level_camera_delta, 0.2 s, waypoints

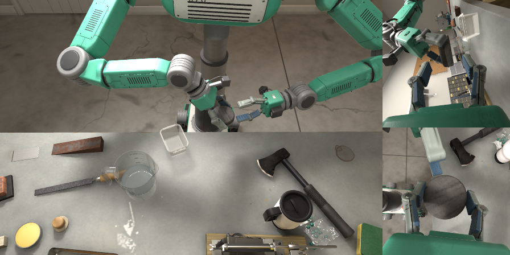R 107 748 521, 62 77 -16, -21 -3 -98, 73. L 160 748 537, -96 5 -27, 6 100 -5, 60. Base. Camera 1794, 0 84 54, 100 0 0

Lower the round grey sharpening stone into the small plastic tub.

R500499500500500500488 L478502494500500500500 B500500500
